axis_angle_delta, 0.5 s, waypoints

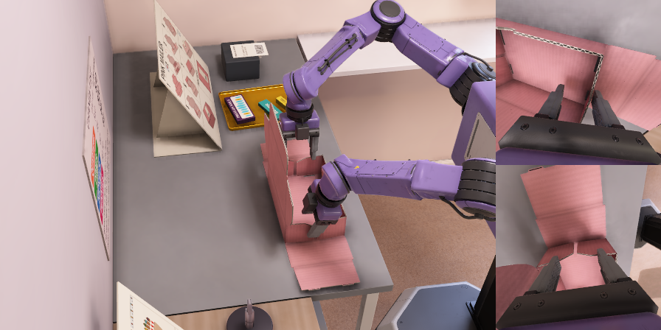R 521 -221 79, 0 11 -99, -100 -3 0, 69. L 526 -10 51, 21 -25 -95, -4 96 -27, 53. Camera 805 991 1186, -9 -73 -68, -99 13 0

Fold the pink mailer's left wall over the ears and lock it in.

right position: 0.1 -0.1 -1.0; rotation: 0.07 0.90 -0.44 0.4; gripper: 7.0
left position: 0.7 0.6 -2.4; rotation: 0.91 -0.41 0.06 16.9; gripper: 3.5
